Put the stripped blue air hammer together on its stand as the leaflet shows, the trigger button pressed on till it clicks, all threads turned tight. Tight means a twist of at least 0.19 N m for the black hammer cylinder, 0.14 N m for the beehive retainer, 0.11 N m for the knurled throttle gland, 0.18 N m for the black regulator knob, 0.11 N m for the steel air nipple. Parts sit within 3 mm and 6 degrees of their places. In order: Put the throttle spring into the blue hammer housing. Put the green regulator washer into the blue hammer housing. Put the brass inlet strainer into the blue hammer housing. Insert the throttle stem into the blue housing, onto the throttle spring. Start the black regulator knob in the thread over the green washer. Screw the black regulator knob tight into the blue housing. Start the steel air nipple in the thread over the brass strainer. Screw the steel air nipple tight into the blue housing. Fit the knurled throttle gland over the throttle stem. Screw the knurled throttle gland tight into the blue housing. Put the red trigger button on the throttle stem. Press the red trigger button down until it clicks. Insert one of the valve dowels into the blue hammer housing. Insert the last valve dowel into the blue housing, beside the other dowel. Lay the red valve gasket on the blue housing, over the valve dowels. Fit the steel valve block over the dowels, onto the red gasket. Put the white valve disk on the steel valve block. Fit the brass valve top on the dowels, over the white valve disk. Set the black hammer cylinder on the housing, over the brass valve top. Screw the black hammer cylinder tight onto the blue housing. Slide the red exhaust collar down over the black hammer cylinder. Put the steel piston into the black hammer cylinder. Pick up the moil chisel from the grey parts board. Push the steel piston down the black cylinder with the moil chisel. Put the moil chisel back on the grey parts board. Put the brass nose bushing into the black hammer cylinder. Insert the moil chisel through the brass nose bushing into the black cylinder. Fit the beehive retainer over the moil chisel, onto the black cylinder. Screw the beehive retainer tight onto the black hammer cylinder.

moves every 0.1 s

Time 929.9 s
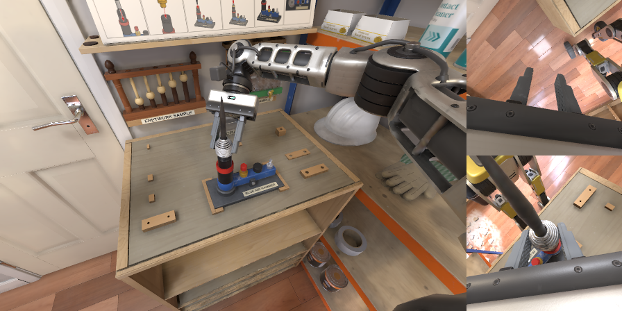C544 R492570329479571433405501531042e562525319 L408558278500600500585500447035e370518219 E487544

R497501502500540500500
R497501502500540500500e550493484
R497501502500540500500
R497501503500539500500
R498501503500538500500
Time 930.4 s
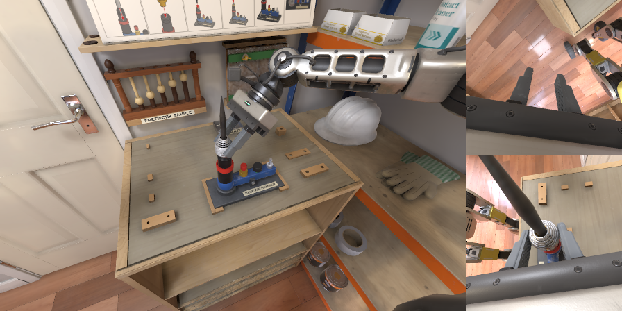C544 R491569330436571470458501591042e588522310 L408557278500600500585500447035e370518219 E487544

R498502503500537500500
R498502503500535500500
R498501503500527500500e503473492
R499501502500520500500
R499501502500518500500e491469496
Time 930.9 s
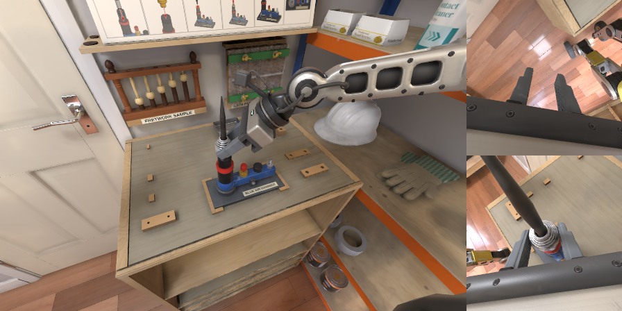C543 R491570331430571510514500599041e595510304 L408558278500600500585500447035e370518219 E487544

R499501502499518500500e488473498
R499502501499518499500e492486500
R499502501499519499500e498505504
R499502501499520500500e500518507
R499502501499520500500e499521509
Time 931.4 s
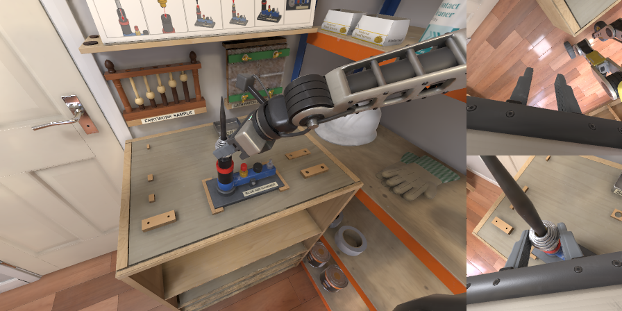C544 R491570332437571533547500588041e593507304 L408558278500600500585500447035e370518219 E487544

R500502502499525499500
R500502502499534500500
R501502502499539500500
R501502502499539500500
R501502502499539500500e444498519
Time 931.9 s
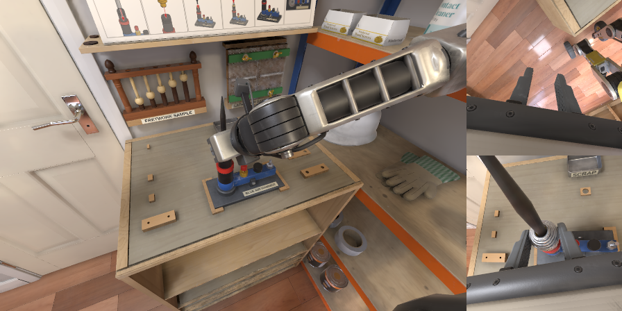C544 R492570333463571561586500552041e578511313 L408558278500600500585500447035e370518219 E487544

R501502502499540500500
R502502501500540501500
R502502500500540501500e446502505
R501502500499540500500e448488498
R501502499499539501500e451478491
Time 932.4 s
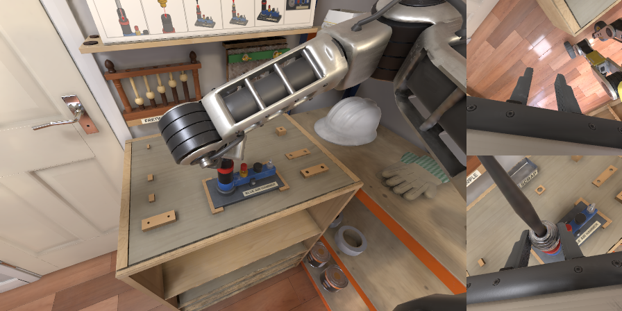C543 R493570333519571568596500473041e548509317 L408558278500600501585500447035e370518219 E487544

R500501499500528501500e467482491
hold
R499501500
hold
R500500500500500500500
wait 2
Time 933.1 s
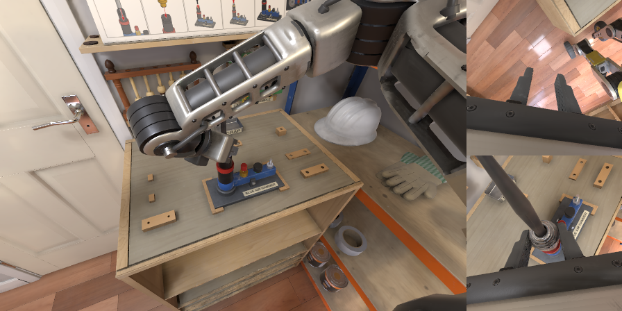C544 R494570333535570562587500450041e540504315 L408558278500600500585500447035e370518219 E487544

hold
hold
R500500500500500500512
hold
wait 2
R499500501500491501500
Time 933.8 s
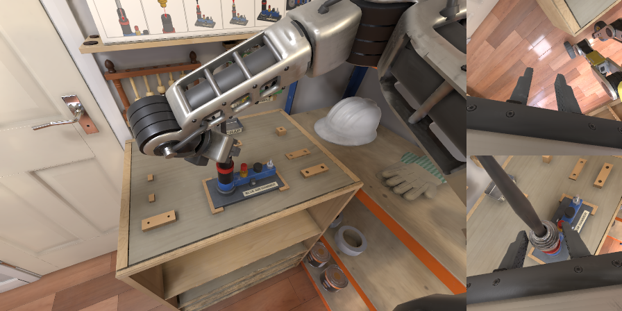C544 R494570333535571562587500450053e540504315 L408558278500600500585500447035e370518219 E487544

R497501501500474501500
R497501501500462500500
R498500500500458500500
R497500500500457500500e554494495
R497500500500457500500
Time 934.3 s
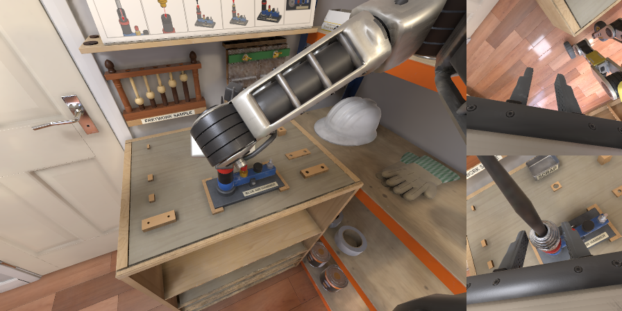C544 R493570333489571570599501514053e561501314 L408558278500600500585500447035e370518219 E487544

R497500499500457500500e560503486
R498500498500457500500
R498501498499459500500e547501479
R497501498499461500500
R497500497500465500500
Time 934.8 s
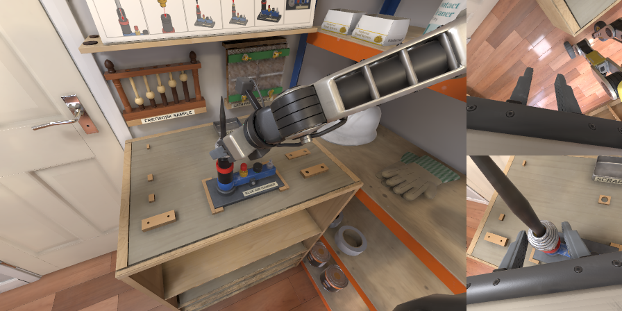C544 R491571332444572542561501580053e588501305 L408558278500600500585500447035e370518219 E487544

R498499498501476501500e500479490
R498498499500486501500
R498499499500490500500
R500500500501491499500e490485496
R500500501500491499500e500500499
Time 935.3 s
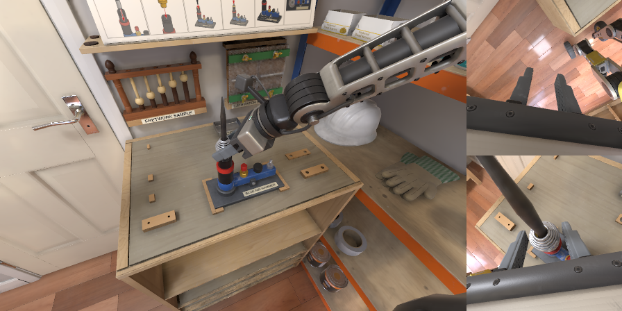C544 R491571332434571524534500594053e585490301 L408558278500600500585500447035e370518219 E487544

R499500500500491500500
R499500498500490500500
R500500498500490500500
R501500499500490500500
R500501499500483500500
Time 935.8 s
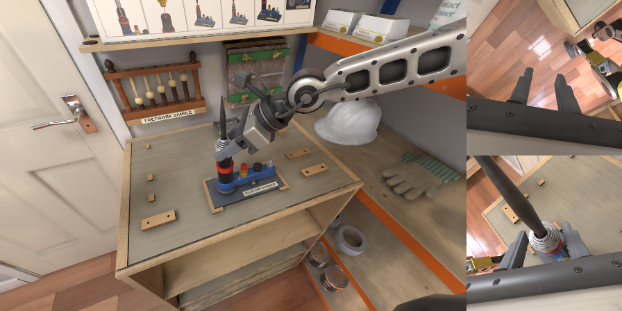C544 R491570332431571512517501599053e592503303 L408557278500600500585500447035e370518219 E487544

R500501498500475500500
R501500498500470500500
R500499498500464500500
R500500497500459501500e472519520
R500500496500457501500
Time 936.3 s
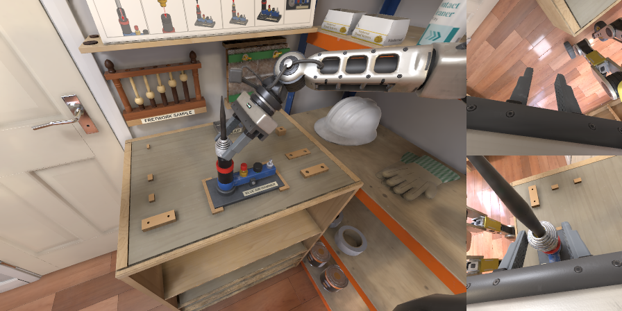C544 R491570331436571470459501591053e587519310 L408558278500600501585500447035e370518219 E487544

R501500496501457500500
R502501497501457500500
R503501498500457500500e443503515
R503501499500457500500
R503499500501460500500
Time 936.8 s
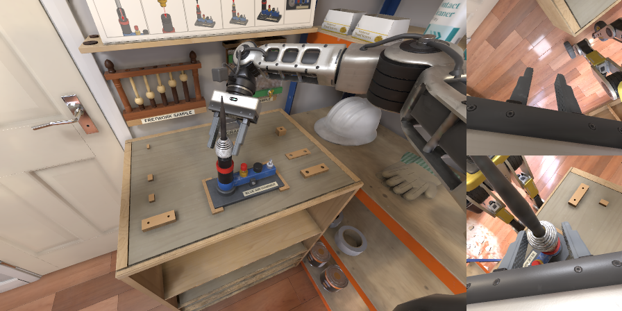C544 R492570329477570433405500533053e559523319 L408558278500600500585500447035e370518219 E487544

R503500499501475499500
R502500500500491499477
hold
hold
hold
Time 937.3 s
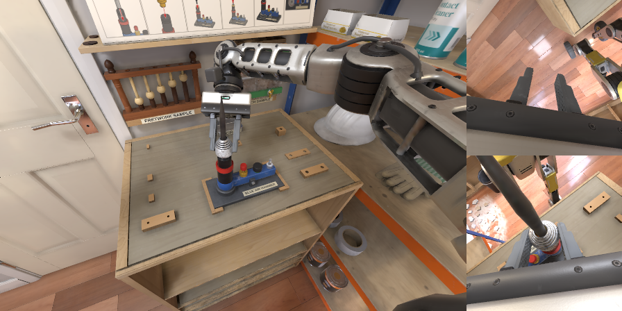C544 R493570329493570429401501510041e549524320 L408558278500600500585500447035e370518219 E487544

R499500500501503500500
R498501501501517500500
R497501501501532500500
R496501501501539500500e555495493
R497501502500540500500e555493488
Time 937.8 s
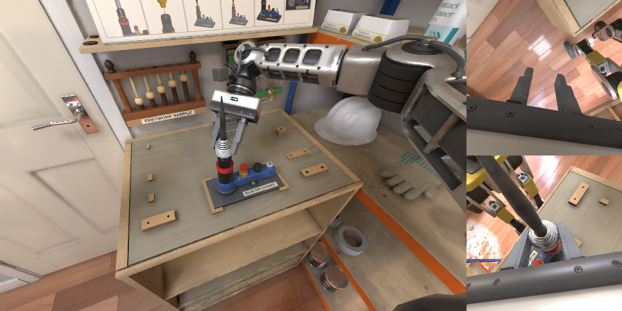C544 R492570329467571438412501548041e566523318 L408558278500600500585500447035e370518219 E487544

R497501502500539500500
R497501502500539500500
R497501503500539500500
R498501503500539500500
R498501503500538499500e525479482
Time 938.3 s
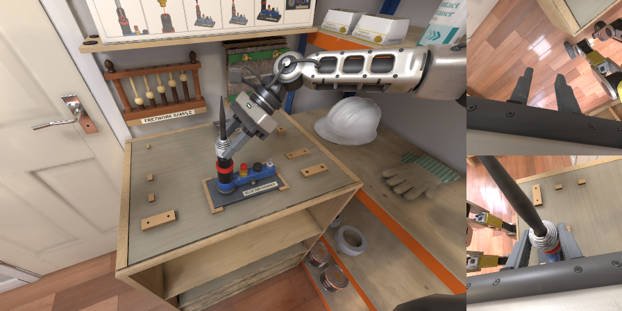C543 R491570331435571472461501592041e590519309 L408557278500600500585500447035e370518219 E487544

R498502503500536499500
R499501503500528500500
R499501502500519500500
R498501502500514500500
R498501502500513500500e487470497
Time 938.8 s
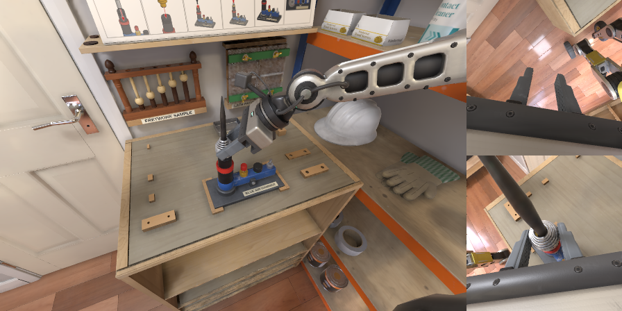C543 R491570332430571510515500599041e593505303 L408558278500600500585500447035e370518219 E487544

R498501502500513500500
R499501502500513500500e477463495
R499501501500512499500
R499502500499511499500
R499501501499511500500
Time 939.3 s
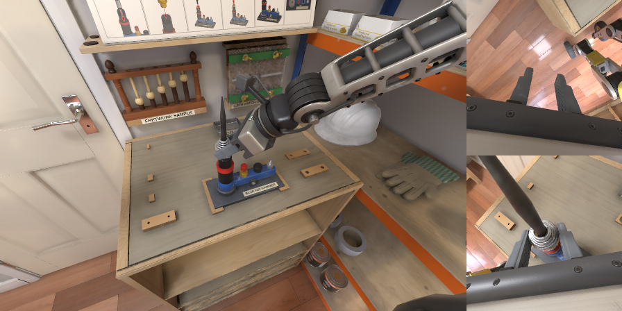C544 R491570332434571526537500593041e586493301 L408558278500600500585500447035e370518219 E487544

R499501501500511500500
R499501501500511500500
R499501501499511500500
R499501501499511500500
R500502501500519500500e490507509
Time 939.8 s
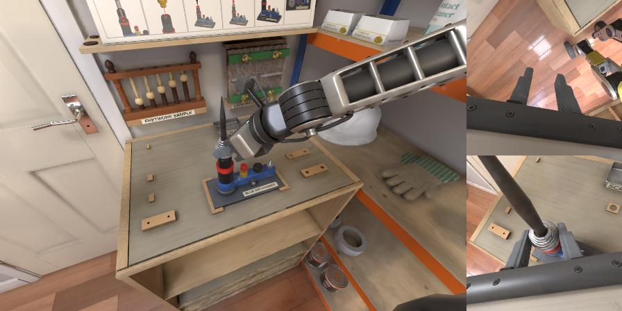C544 R491571332441571539555500583041e589501304 L408558278500600500585500447035e370518219 E487544

R500502502500531500500
R501502502499538500500
R501501502499540500500e450499520
R501501502499540500500
R501501501500540500500e443499513
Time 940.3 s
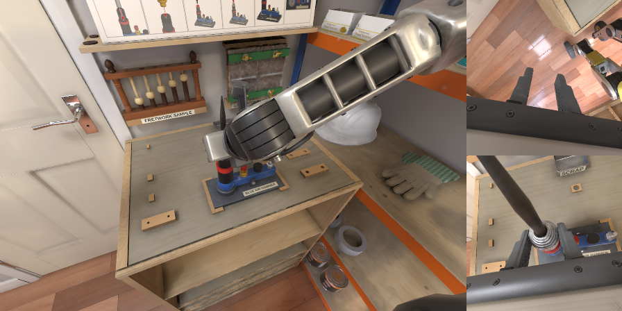C544 R492570333478571567595500531041e568502313 L408558278500600500585500447035e370518219 E487544

R501501501500539500500e445500508
R501501500500539501500e449499503
R501501500500540501500
R501501499500539501500
R500501499500528501500
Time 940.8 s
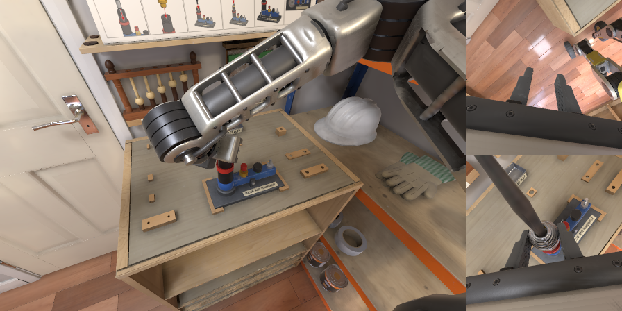C543 R494571333529571565591500459041e542504315 L408558278500600500585500447035e370518219 E487544

hold
hold
R500500500500500500500
hold
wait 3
R500500500500500500513
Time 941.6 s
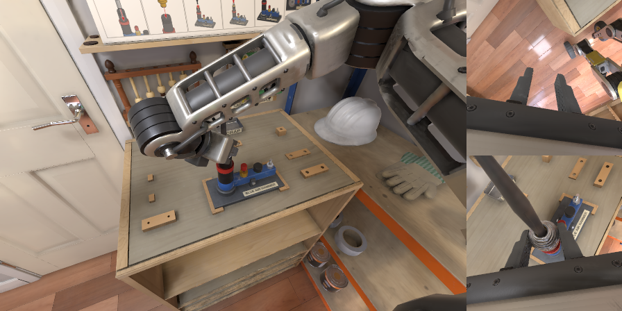C544 R494571333535571561587500450041e540505315 L408558278500600500585500447035e370518219 E487544

hold
hold
hold
R499500500500491500500
R497501501500474501500
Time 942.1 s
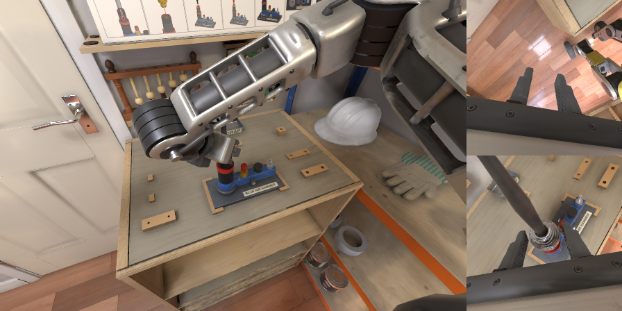C544 R494571333528571565592500460054e541504315 L408558278500600500585500447035e370518219 E487544

R497501501500461501500
R498500500500457500500e546491497
R497500500500457500500
R497500500500458500500
R497501499500458500500e560502487
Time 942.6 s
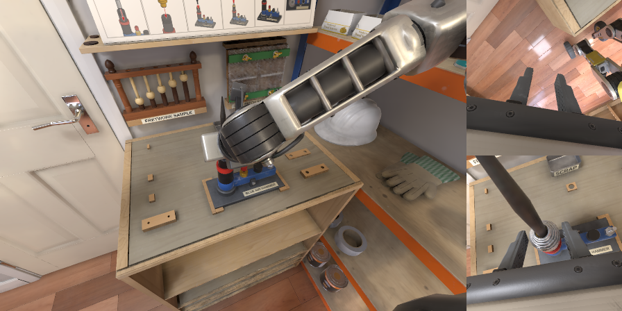C544 R492571333473571565593501537054e568502313 L408558278500600500585500447035e370518219 E487544

R497500498500457500500
R497500498499458499500e548499479
R498501498499460499500
R498500497500465500500e514482484
R498498498500477501500
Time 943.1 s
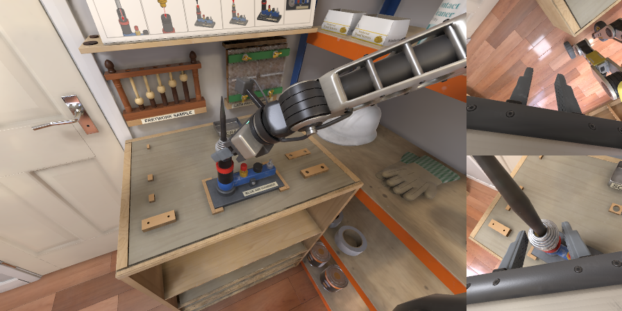C544 R491571332438571532546501589054e588499304 L408558278500600500585500447035e370518219 E487544

R498498499500487501500
R498501498500490500500e487481496
R499500500501491500500e486480496
R500499502501492500500e496494498
R500500500500492500500
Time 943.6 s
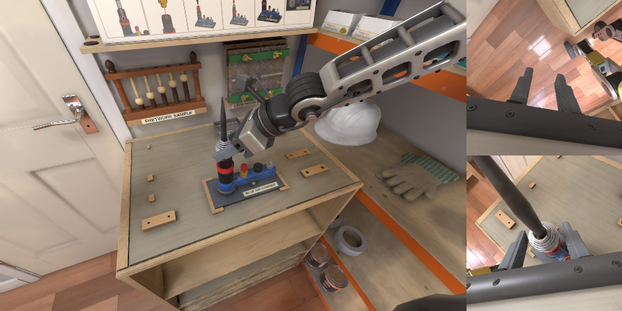C543 R491571332433571521530500595054e584490301 L408558278500600500585500447035e370518219 E487544

R499501498500491500500
R500501498500491500500
R500500499500491500500
R500500499500489500500
R500500499500481499500
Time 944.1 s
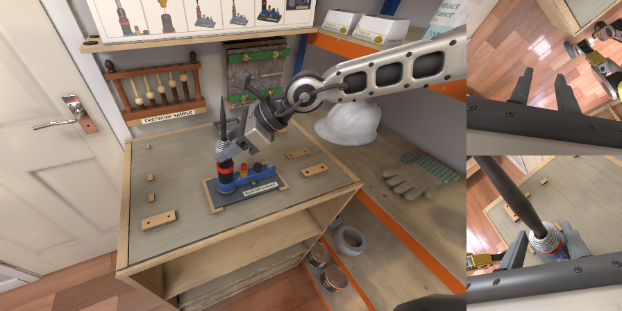C544 R491571331430571508511501599054e592505304 L408558278500600501585500447035e370518219 E487544

R501500499500474500500
R501500498500468500500
R500500497500462500500
R500500496500458501500e469516520
R501500496500457501500
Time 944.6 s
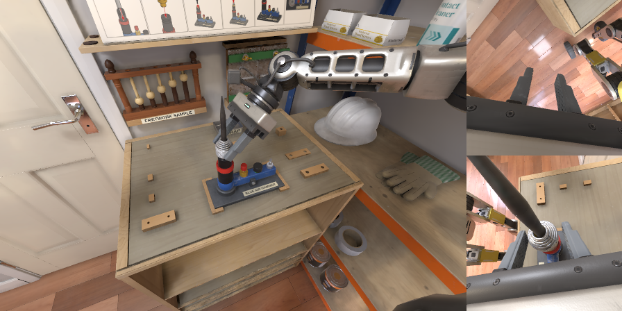C544 R491571330438571467454501589054e586520311 L408558278500600500585500447035e370518219 E487544

R501500497501457500500
R502501498501457500500
R503501498500457500500
R503500499500457500500e439503509
R503500499501464499500
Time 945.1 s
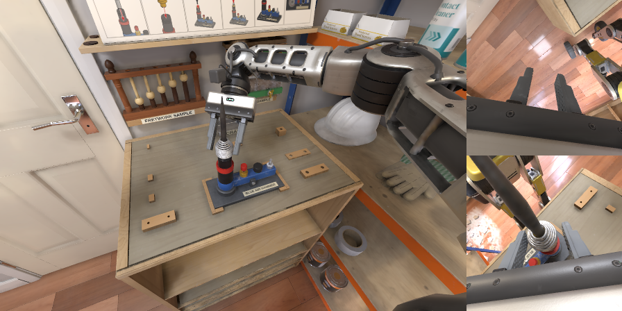C544 R492571329480570432404500528054e557524320 L408558278500600500585500447035e370518219 E487544

R502500499501480499500
R502501500500494499477
hold
hold
hold
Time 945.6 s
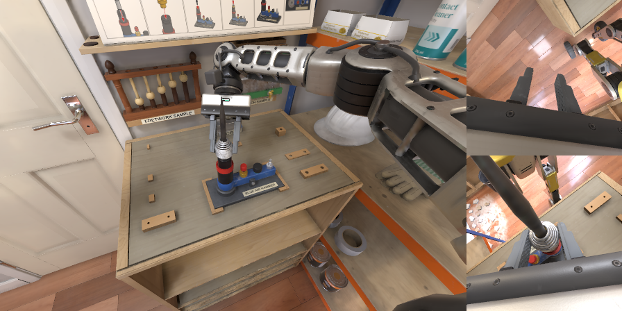C543 R493571329494570429400501510041e549525320 L408558278500600500585500447035e370518219 E487544

R498501501501507501500
R497501502501522500500
R496501502501535500500e549495496
R496501503501540500500e555494492
R497501503500540500500e554496488
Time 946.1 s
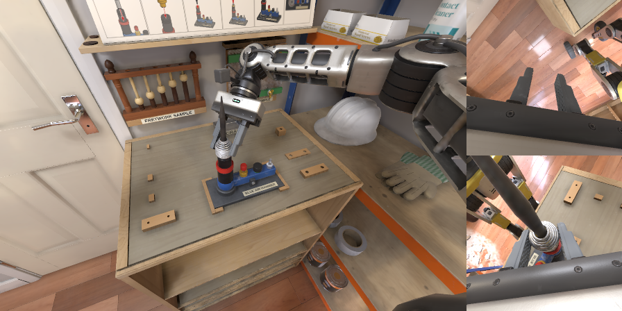C543 R492571329461571441418501557041e567523318 L408558278500600501585500447035e370519219 E487544

R497501503501540500500
R498501503501541500500
R498501504500541500500e540488480
R498501504500539500500
R499502504501538500500
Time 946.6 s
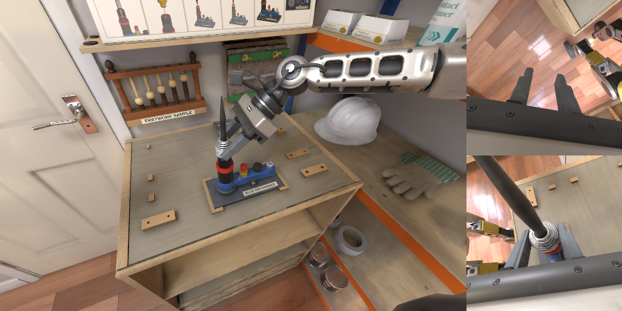C543 R491571331433571479471501596041e590518309 L408558278500600500585500447035e370518219 E487544

R499502503500535500500
R500501502500525500500
R500501502500516500500
R500501501500513500500e493474496
R499501501500513500500
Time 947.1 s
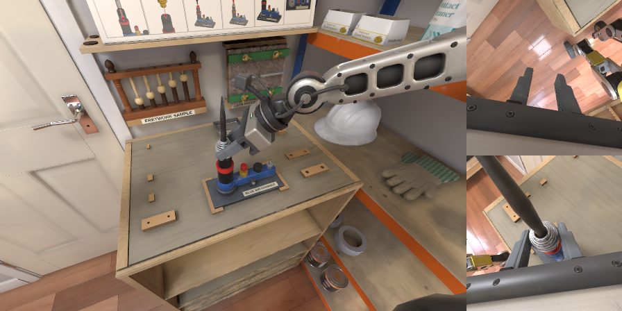C544 R491571332430571512518500598041e593505304 L408558278500600500585500447035e370518219 E487544

R499501502500513499500
R500501501500512499500e478464495
R500501501500511499500
R500502500499511499500e497499501
R500502500499511499500
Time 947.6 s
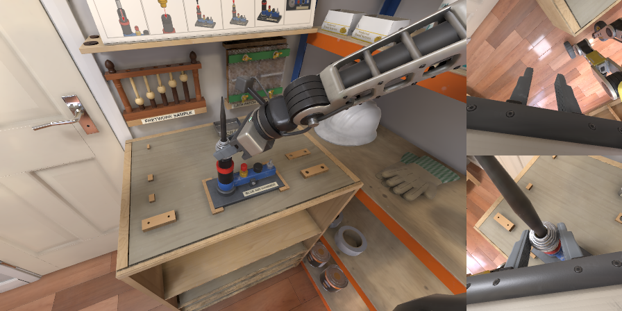C544 R491571332435571527539500592041e586493302 L408558278500600500585500447035e370518219 E487544

R500501500500511500500
R500501500500511500500
R500501500500511500500
R500501500500512500500
R501502501499521499500e489511511
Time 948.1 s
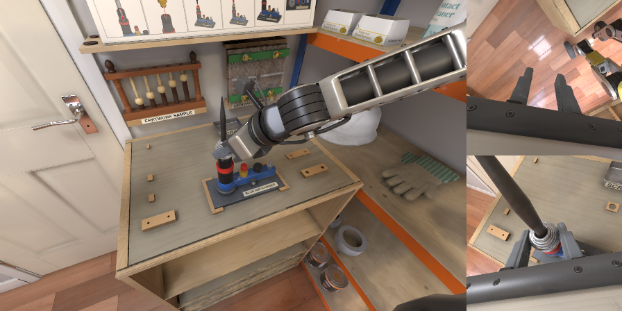C544 R491571332443571541559500581041e589502305 L408558278500600500585500447035e370518219 E487544

R501502501499532500500e475508517
R501502501500538500500
R502501501500539500500e450498519
R502501501499539500500
R502501500499540500500
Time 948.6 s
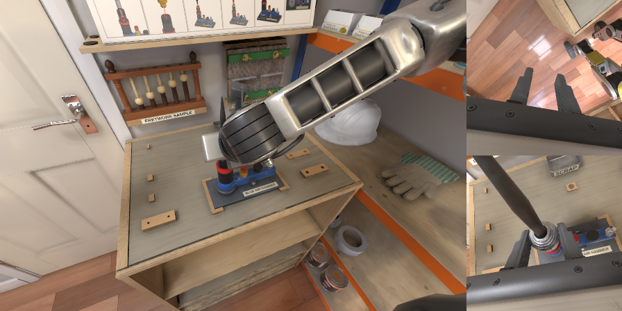C544 R493571333483571569597500523041e568503314 L408558278500600500585500447035e370518219 E487544

R502501499500540500500e443499507
R501501499500540500500e446498502
R501501499500539500500
R501501498500538501500e460506498
R500501498500526501500
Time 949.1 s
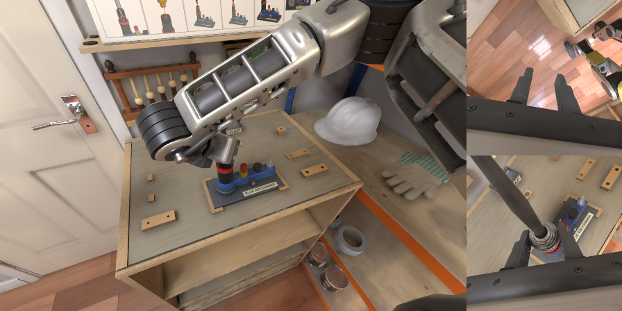C544 R494571333533570563589500454041e542504315 L408558278500600500585500447035e370518219 E487544

hold
R498501498499502501500
hold
hold
R499500500500500500500
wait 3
R500500500
hold
hold
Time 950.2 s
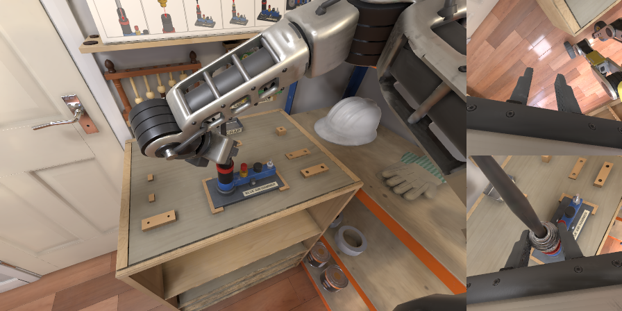C544 R494571333536570562586500450041e539504315 L408558278500600500585500447035e370518219 E487544

hold
hold
R500500500500500500512
hold
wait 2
R499501500500492500500
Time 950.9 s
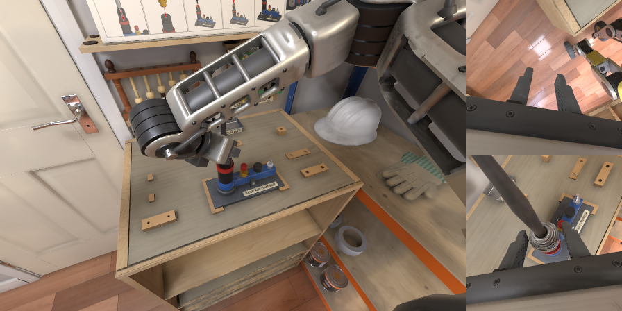C544 R494571333536570562586500450053e539504315 L408558278500600500585500447035e370518219 E487544

R497501500499475501500
R497500500499462501500
R497500500500457500500e546490498
R497500500500457500500
R496500499500457500500e557498492
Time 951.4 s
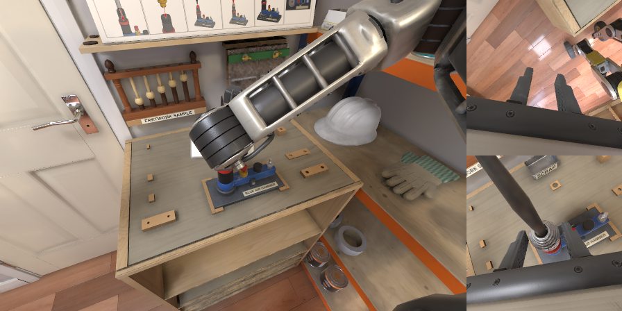C544 R493571333496571570600500505053e560500314 L408558278500600500585500447035e370518219 E487544

R497500499500457500500e559502487
R497500498500457500500
R498500498500459500500e553512482
R498501498500461500500
R498501498500465500500
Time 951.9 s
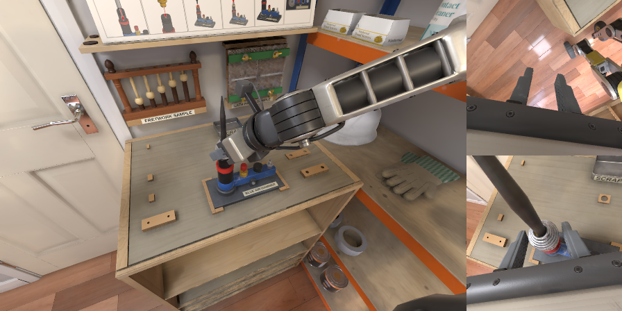C544 R491572332445571543562500579053e588503306 L408558278500600500585500447035e370518219 E487544

R497499498500475501500
R497498498500484501500
R499499499500488500500e487476495
R500500500500490499500e487478496
R500500500500491499500
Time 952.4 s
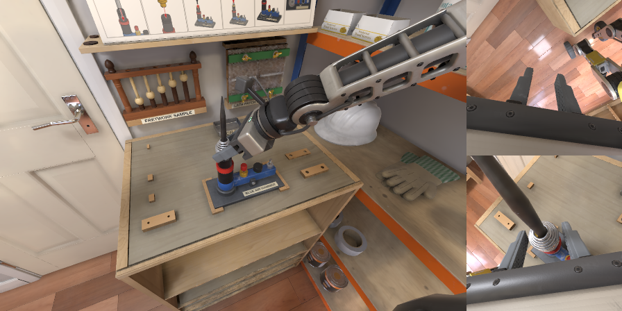C544 R491572332433571523533501594053e586493302 L408558278500600500585500447035e370518219 E487544

R499500500500490500500
R499500499501490501500
R501501499500490500500
R500500498500486499500
R500500498500479500500
